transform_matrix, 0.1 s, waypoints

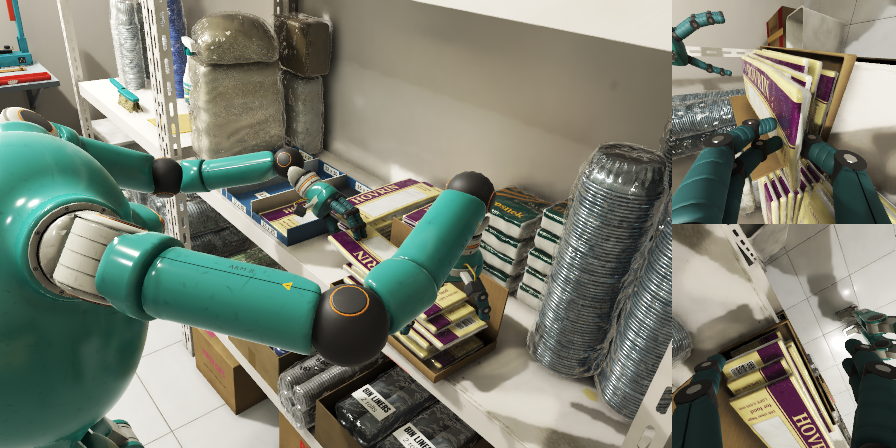R 510 -434 983, 1 2 -100, -90 43 0, 126, tips 0 -75 146, 12 74 146, -12 74 146. L 586 -113 955, 18 -86 -47, 1 48 -88, 10, tips 0 15 146, 12 -15 147, -12 -8 147. Base. Camera -99 -860 1564, 56 67 -50, 78 -62 5
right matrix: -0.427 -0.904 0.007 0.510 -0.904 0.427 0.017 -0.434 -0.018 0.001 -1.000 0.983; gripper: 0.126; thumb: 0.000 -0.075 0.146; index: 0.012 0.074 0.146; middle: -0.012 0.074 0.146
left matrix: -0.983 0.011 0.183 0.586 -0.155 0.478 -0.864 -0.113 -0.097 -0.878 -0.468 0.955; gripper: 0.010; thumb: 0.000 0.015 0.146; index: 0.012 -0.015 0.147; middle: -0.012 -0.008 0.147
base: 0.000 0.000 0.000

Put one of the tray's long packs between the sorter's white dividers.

right matrix: -0.433 -0.902 0.001 0.509 -0.901 0.433 0.015 -0.434 -0.014 0.005 -1.000 0.983; thumb: 0.000 -0.074 0.145; index: 0.012 0.074 0.147; middle: -0.012 0.074 0.147
left matrix: -0.985 0.006 0.171 0.587 -0.149 0.463 -0.874 -0.115 -0.085 -0.886 -0.455 0.981; gripper: 0.000; thumb: 0.000 0.006 0.143; index: 0.012 -0.008 0.144; middle: -0.012 -0.001 0.144
base: 0.000 0.000 -0.001
